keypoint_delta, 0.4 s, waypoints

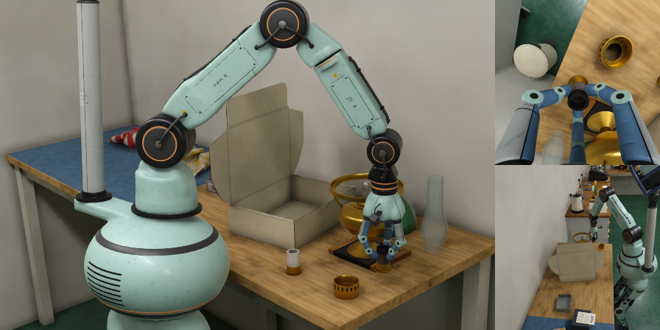R 277 721 1510, 0 100 0, -59 0 81, 25, tips 0 -19 146, 18 10 146, -18 11 146. Base. Camera 1592, -2 31 95, 100 5 0

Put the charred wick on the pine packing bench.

R499542501493500512511500488t500509496i489493494m512494495 B500500500
